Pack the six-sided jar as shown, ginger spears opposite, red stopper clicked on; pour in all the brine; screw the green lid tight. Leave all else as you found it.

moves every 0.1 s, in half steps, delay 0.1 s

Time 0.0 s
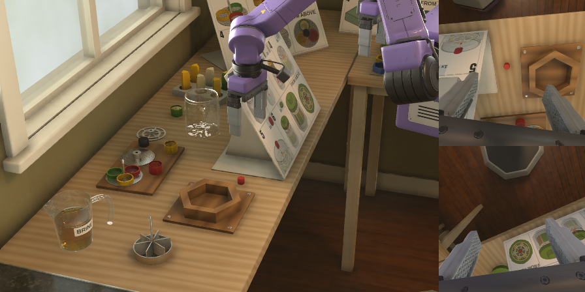C530 R597677690500600500442500418094e659602744 L513697624500600500442500418094e582595629

hold
R500494500 L500494500
R500482500e500482500 L500482500e500482500
R500464500e500464500 L500464500e500464500
R500444500e500448500 L500444500e502448499
R500434500e502442499 L500434500e504442498
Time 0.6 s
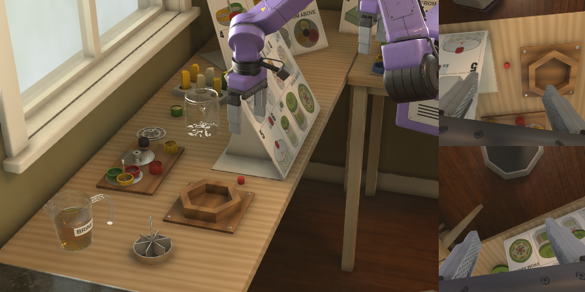C530 R597674691500600500442500418094e659598744 L513693624500600500442500418094e583591629

R500434500e504442498 L500434500e505440497
R500436500e502442499 L500436500e504442498
R500442500e500444500 L500442500e500442500
R500444500e500444500 L500444500e500444500
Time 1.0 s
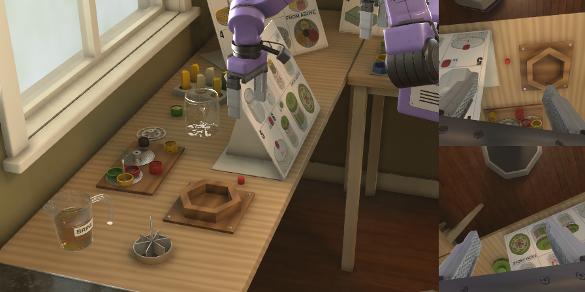C530 R597664691500600500442500418094e660589744 L513683624500600500442500418094e583581629

R500450500e498444501 L500448500e498446501
R502460499e496448500 L500460500e493450504
hold
hold
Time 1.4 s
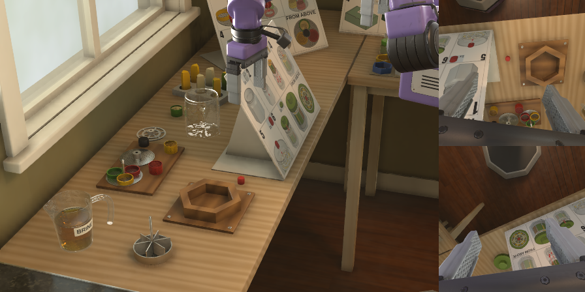C530 R597656690500600500442500418094e659581744 L513675624500600500442500418094e583573629

hold
hold
hold
R500498500
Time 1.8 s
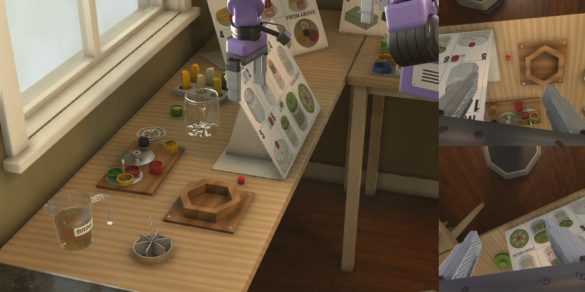C530 R597655690500600500442500418094e659580744 L513675624500600500442500418094e582573630

hold
B500500504
B500500512
B500500524
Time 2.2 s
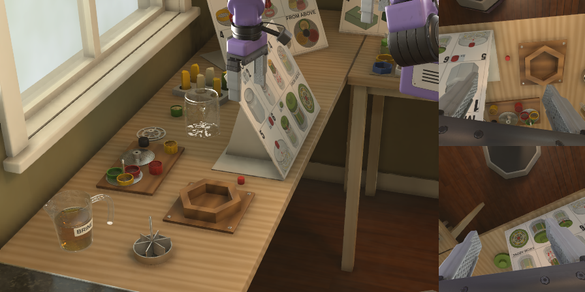C530 R597655690500600500443500418094e658580744 L513675623500600500443500418094e583573629

R499500498 L501500497 B500500536
L500500496 B500500547
B500500557
L500500496 B500500566
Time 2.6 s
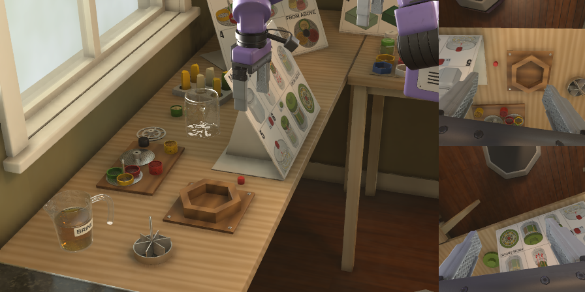C530 R591655683500600500454500411094e645580744 L516675606500600500453500411094e584573621

R499500498 B500500573
B500500578
B500500582
B500500585
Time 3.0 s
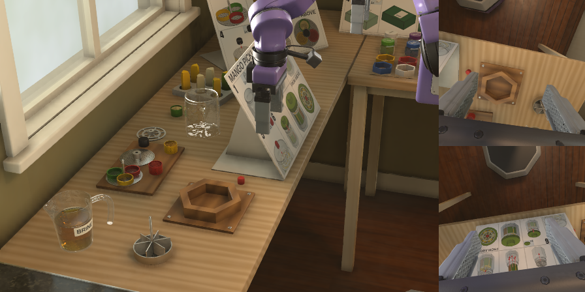C530 R582655670500600500474500404094e622580741 L526675579500600500473500404094e589573607

B500500586
L502498499 B500500584
B500500581
B500500577
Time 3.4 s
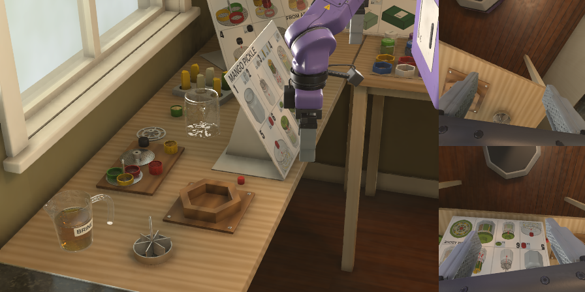C530 R577655653500600500497500400094e599580732 L543675551500600500497500400094e598573594

B500500571
B500500563
B500500553
L499500503 B500500543
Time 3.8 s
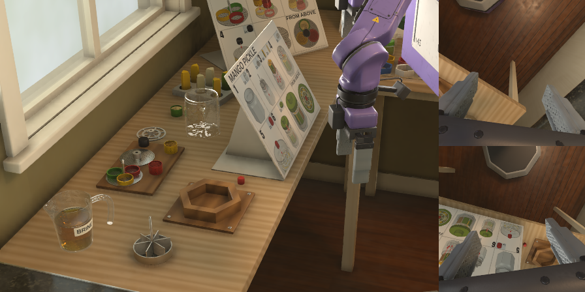C530 R575655640500600500515500401094e583580721 L561675534500600500515500401094e607573586

B500500532
L497500504 B500500521
hold
R500500504 L497500504 B508500497
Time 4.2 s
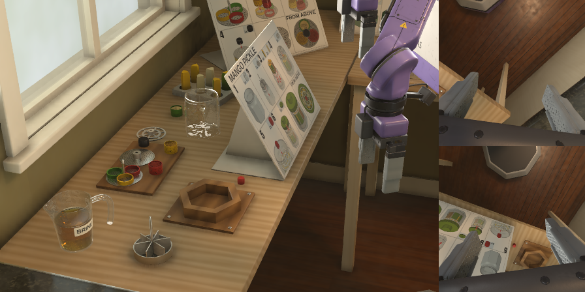C530 R575655635500600500522500402094e577580717 L568675528500600500522500402094e610573583

B521500487
R495500503 B537499478
L487504500 B550499470
L484504499 B559498465
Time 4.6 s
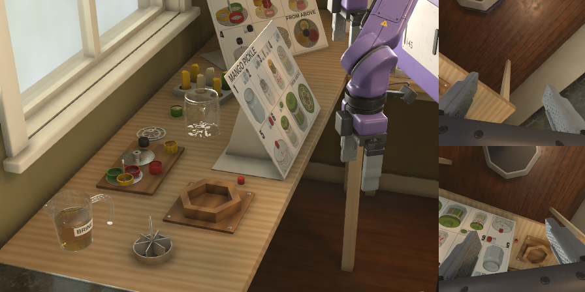C530 R564655637499600500517500401094e569580718 L550674531499600500516500401094e595573583

B563498463
B562498463
B557498468
B547499473
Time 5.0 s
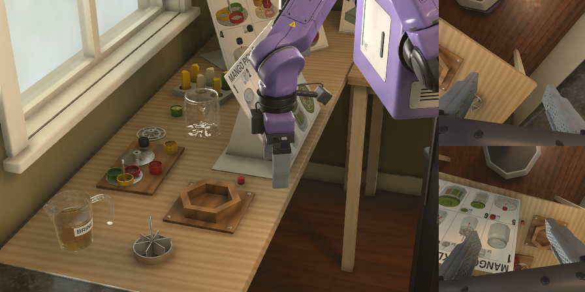C530 R538655641500600500507500400094e553581722 L514675537500600500506500400094e565573585

B534499481
L508498498 B518500490
hold
L512496498
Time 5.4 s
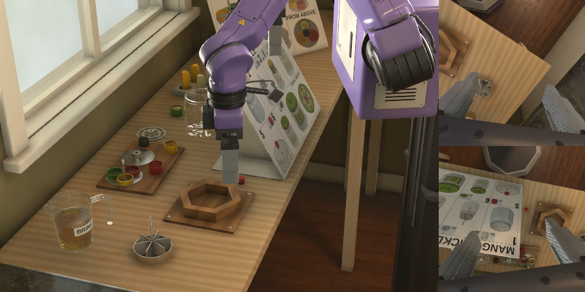C530 R528656644501600500503500400094e547581724 L501675540501600500503500400094e554573586

hold
hold
hold
hold
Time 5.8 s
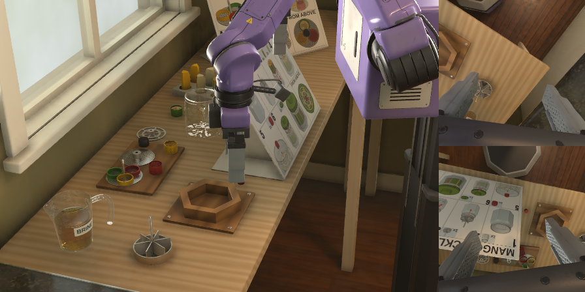C530 R530655644500600500503500400094e548581723 L502675540500600500503500400094e555573586

hold
hold
hold
hold
